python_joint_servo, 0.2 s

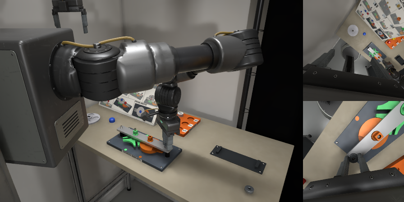R joints 97 62 -123 134 -67 -16 -142, 335 -379 71, 0 0 -100, 87 49 0, 27. L joints 140 -5 -126 69 -75 61 156, 539 51 470, 0 0 -100, 0 -100 0, 110. Torso joints 817. Base. Camera -363 -446 586, 89 16 -42, 17 -99 -2
right.servo_j([1.686, 1.089, -2.154, 2.340, -1.176, -0.286, -2.481])
right.gripper.move(0.027)
left.servo_j([2.449, -0.095, -2.196, 1.200, -1.311, 1.058, 2.714])
left.gripper.move(0.110)
torso.move(0.817)
base.move(0.000, 0.000, 0.000)

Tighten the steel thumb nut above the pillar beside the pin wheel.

right.servo_j([1.711, 1.084, -2.181, 2.343, -1.164, -0.282, -1.999])
right.gripper.move(0.000)
left.servo_j([2.453, -0.100, -2.203, 1.193, -1.313, 1.066, 2.707])
torso.move(0.815)
